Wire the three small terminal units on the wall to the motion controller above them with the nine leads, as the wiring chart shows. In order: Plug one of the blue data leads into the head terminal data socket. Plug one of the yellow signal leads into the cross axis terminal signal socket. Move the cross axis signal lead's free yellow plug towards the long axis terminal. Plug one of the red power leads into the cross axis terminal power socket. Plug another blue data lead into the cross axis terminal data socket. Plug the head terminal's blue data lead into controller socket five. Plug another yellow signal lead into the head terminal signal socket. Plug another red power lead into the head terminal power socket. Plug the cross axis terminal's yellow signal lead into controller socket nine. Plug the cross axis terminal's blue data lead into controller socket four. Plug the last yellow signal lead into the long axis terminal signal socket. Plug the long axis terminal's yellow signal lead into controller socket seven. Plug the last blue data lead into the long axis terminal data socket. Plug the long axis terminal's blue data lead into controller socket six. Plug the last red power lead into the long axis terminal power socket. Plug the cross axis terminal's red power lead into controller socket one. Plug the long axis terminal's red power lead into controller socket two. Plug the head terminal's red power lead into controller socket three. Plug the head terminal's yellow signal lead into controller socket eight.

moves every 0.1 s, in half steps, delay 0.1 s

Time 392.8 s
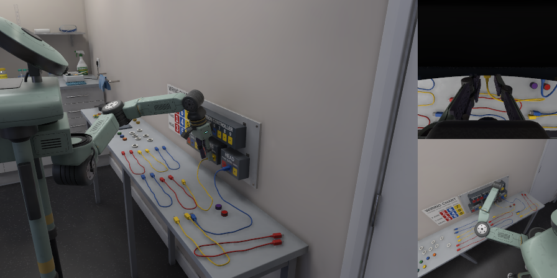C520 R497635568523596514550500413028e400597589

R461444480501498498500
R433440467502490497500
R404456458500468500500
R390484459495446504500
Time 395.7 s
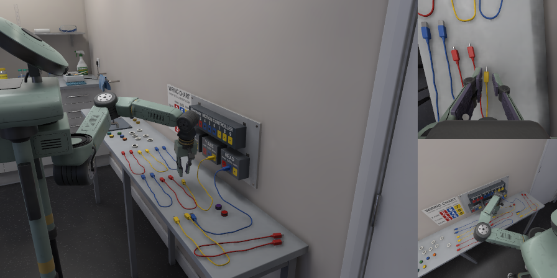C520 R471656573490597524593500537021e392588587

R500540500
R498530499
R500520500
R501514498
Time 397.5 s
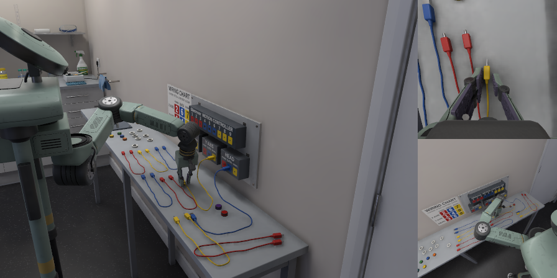C520 R472665569491597524593500536018e395593588

R500502500
hold
hold
hold
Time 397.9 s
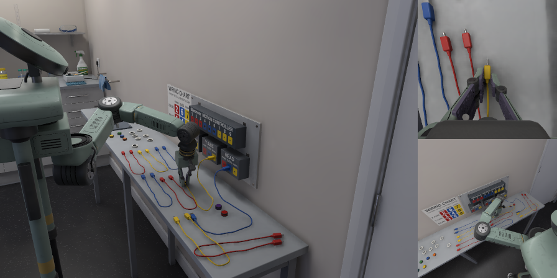C520 R473665569491597524593500536012e395593588

hold
hold
hold
R500484500
R500466504500502500500
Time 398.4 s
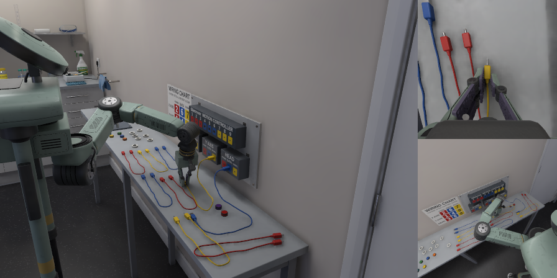C520 R472665569491597524593500536012e395593588

R496450523500514500500
R492448543500532500500
R487464568500550500500
R483486584502564501500
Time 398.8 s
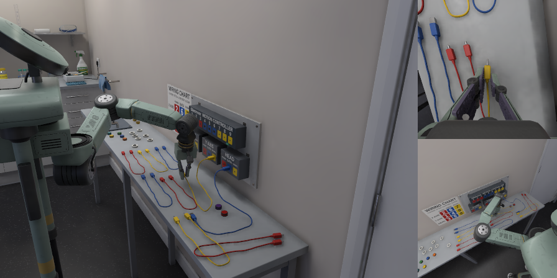C520 R472656573494597525597500526012e390590587

R482498593502570501500
R483502584500564500500
R487518568500550500500
R491536545503534499500
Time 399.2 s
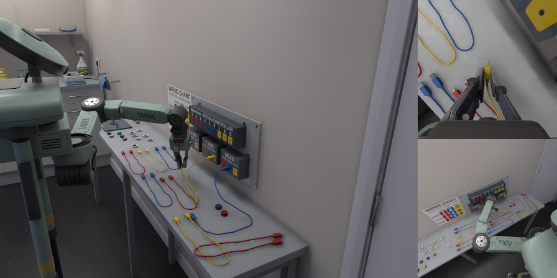C520 R468654591505597525598500480012e376595589

R496544523503518499500
R499538506
R500528500
R500520500
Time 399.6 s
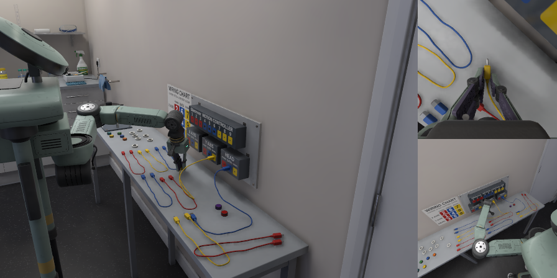C520 R467662597509596525594500465012e371601590

R500510500
hold
hold
R501500498500500500516
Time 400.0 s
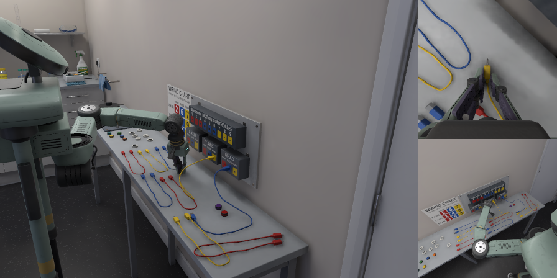C520 R467664597509596525594500465012e371602590

hold
hold
hold
hold
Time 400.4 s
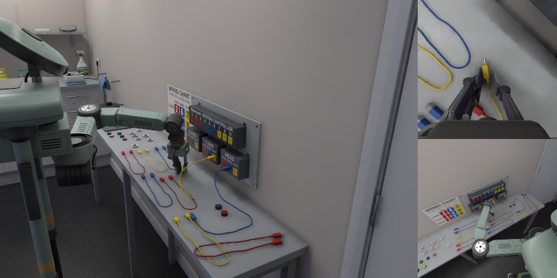C520 R467664597509596525594500465027e371602590

hold
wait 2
R500486500
R498468499499498502500
R496440495499488502500
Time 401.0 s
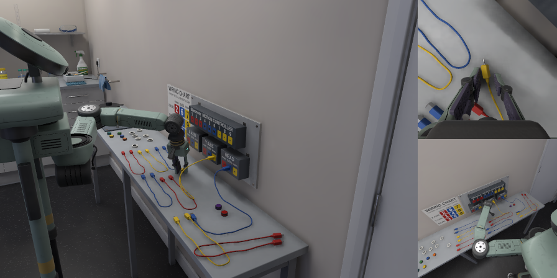C520 R467664597509596525594500465028e371601590

R494418490500474500500
R490406481498454499500
R486410472498438499500
R484426468499434502500
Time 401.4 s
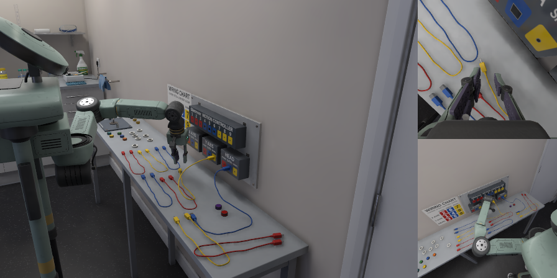C520 R466648595505597525599500483028e373592587

R483442465499434502500
R480470461499440502500
R479494460500450500500e510494499
R479516463502464501500e507522513
